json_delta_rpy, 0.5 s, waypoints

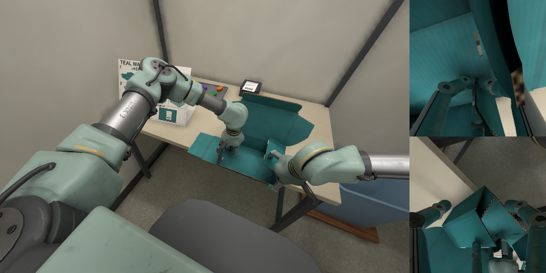R 468 -85 99, 43 9 -90, -29 96 -4, 101, tips 0 -58 147, 50 29 146, -53 27 147. L 566 117 14, 17 0 -99, -24 97 -4, 0, tips 0 10 142, 6 -3 143, -4 -3 142. Base. Camera 97 33 592, 62 29 -73, 42 -91 0

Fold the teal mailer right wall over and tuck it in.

{"right": {"position": {"x": 46.6, "y": 4.1, "z": -14.0}, "rotation": {"roll": -1.2, "pitch": 3.1, "yaw": 7.2}, "grip": 0.70, "index": {"index_x": 0.0, "index_y": -0.1, "index_z": 0.2}, "middle": {"middle_x": 4.5, "middle_y": 4.0, "middle_z": -0.1}}, "left": {"position": {"x": -2.0, "y": 0.8, "z": -7.1}, "rotation": {"roll": -0.3, "pitch": 0.7, "yaw": -0.4}, "grip": 0.06, "thumb": {"thumb_x": 0.0, "thumb_y": -12.9, "thumb_z": -7.4}, "index": {"index_x": -20.7, "index_y": 12.1, "index_z": -16.8}, "middle": {"middle_x": 17.8, "middle_y": 10.8, "middle_z": -13.9}}, "base": {"forward": -0.1, "left": 0.2, "turn_left": 0.0}}
